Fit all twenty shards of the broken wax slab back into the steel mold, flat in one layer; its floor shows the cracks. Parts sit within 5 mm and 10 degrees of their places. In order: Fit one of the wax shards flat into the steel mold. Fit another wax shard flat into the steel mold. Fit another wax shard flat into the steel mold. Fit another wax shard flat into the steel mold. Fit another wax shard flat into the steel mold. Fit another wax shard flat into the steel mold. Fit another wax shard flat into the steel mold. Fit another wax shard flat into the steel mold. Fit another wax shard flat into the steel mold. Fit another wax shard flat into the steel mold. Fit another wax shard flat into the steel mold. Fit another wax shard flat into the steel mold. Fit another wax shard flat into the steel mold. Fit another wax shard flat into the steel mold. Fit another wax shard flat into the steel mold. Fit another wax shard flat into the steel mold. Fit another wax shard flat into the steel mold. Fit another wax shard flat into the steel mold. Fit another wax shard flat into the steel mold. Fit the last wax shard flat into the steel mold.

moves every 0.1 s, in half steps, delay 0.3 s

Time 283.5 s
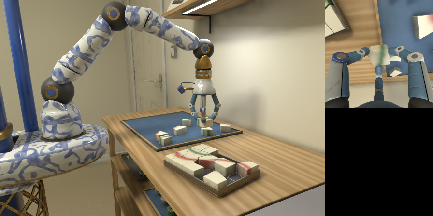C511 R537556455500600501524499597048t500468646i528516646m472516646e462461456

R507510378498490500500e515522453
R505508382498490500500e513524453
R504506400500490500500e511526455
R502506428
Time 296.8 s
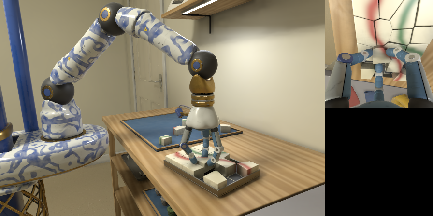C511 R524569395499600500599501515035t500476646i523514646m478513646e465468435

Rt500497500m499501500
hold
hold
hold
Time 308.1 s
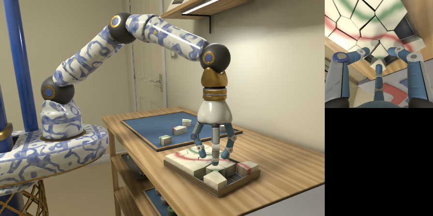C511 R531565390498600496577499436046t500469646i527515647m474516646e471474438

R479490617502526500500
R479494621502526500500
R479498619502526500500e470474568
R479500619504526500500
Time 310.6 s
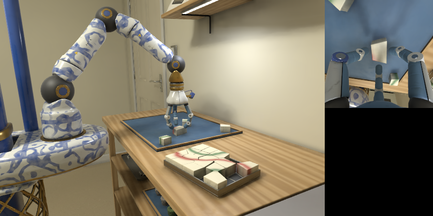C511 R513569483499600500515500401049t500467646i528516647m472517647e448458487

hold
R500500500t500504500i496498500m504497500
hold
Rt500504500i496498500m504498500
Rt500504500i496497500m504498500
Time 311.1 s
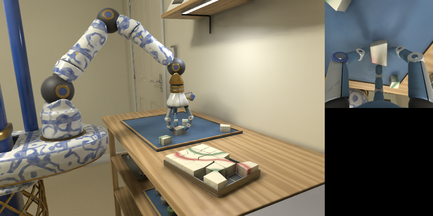C511 R514571483499600500515500401049t500467646i528516647m472517647e449459487

Rt500499500i499499500m501500500
Rt500502499i495497498m505497498
Rt500506498i491495496m509495496
Ri492495497
R500494500t500507498m506496498
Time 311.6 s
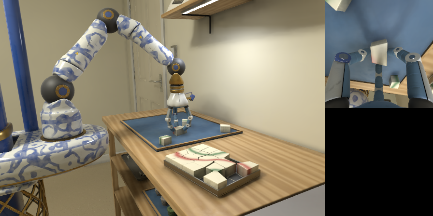C511 R513571483499600500515500401041t500472647i525514647m475514647e449459487

R500482500
R498466500i493495497
R498452498i493494497m505497498
R505452488500494500500
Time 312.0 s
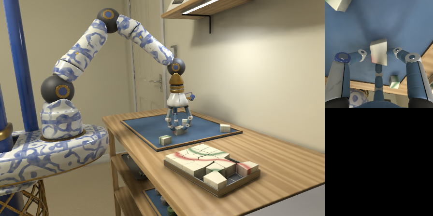C511 R514571483499600500515500401038t500472646i523514646m478513645e449459487

R512466469500484500500
R526476439500472500500
R537476408500458500500
R545476384498446500500
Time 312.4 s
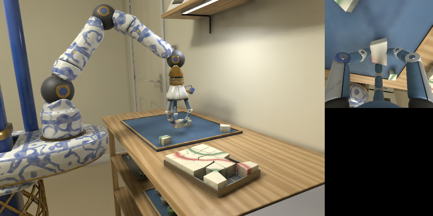C511 R514562483500600500517500401037t500472646i524514646m478512646e446455485

R547482379498442500500
R549490375500442500500
R551496375500442500500
R549498377500440498500
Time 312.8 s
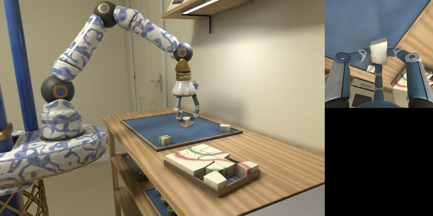C511 R521557466500600500544500410037t500472646i524514646m478512646e450455476

R549500377498440498500i493493497m505498499e548538435
R549502377498442498500e548546433
R551504377498440500500e549556425
R549508379500442500500e545564419
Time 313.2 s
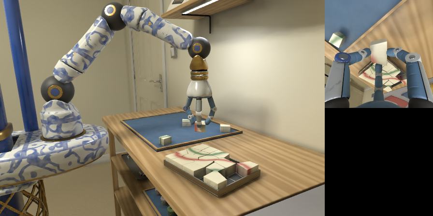C511 R532556440499600501577501436037t500472646i524514646m478512646e461460462

R547514385500444498500
R540514404500452498500
R528510430498464498500
R516506459498480498500
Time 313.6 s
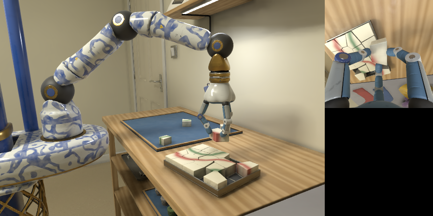C511 R542557414499600501596501474037t500472646i524513646m478512646e471472447

hold
R502500498500498498500
hold
Rt500507498i493493497m503497499
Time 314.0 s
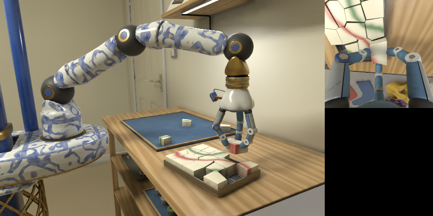C511 R548559398500600501600500500037t500472646i524513646m478512646e476485434

R502504500
R502516498502502500500
R502522498
R502520498t500505498i495495498m501500499
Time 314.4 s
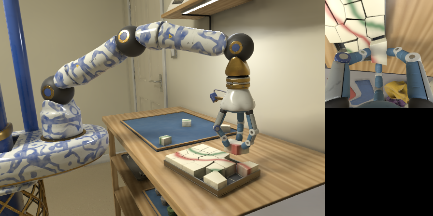C511 R549559398500600501600500501037t500472646i524513646m478512646e476485434

R500512500
hold
Rt500506498i495494497m502499499
Ri494493497m503498499
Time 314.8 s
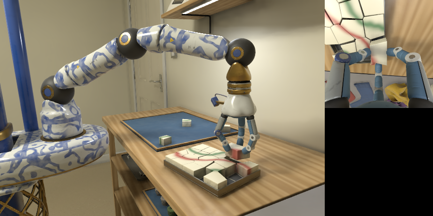C511 R549562398500600502600500500037t500472646i524513646m478512646e477487433

R500500500t500507498i493493497m504498499
hold
R498500500
R498502500
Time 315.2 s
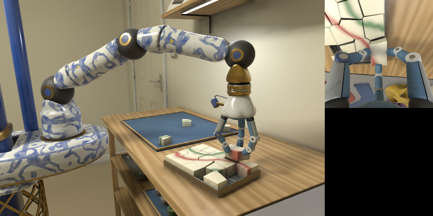C511 R549563398500600502600500500038t500472646i524514646m477512646e477487433

R498506500
R498510500498500502500
R496510500496500504500
R498508502494500504500
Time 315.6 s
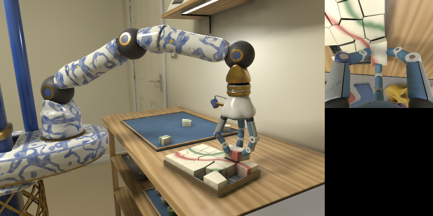C511 R549564398500600502600500500037t500473646i524514646m478512646e477487433

R500508502494500502500
R500510502496500502500
R500512502496500502500
R500512500
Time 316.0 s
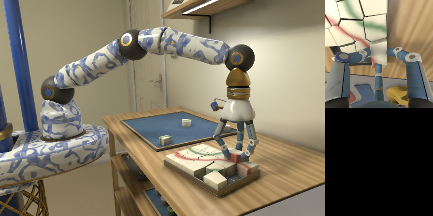C511 R548566398498600498600502500037t500473646i524514646m478512646e478487434

hold
R500502500
hold
hold
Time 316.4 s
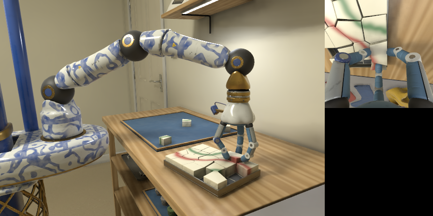C511 R548568398498600496600502500037t500473646i524514646m478512646e479488436

hold
Rt500505498i495494498m502499500
Rt500502499i498498499m501500500
Rt500499500i501500500m499500500
Rt500499500i501501500m499501500
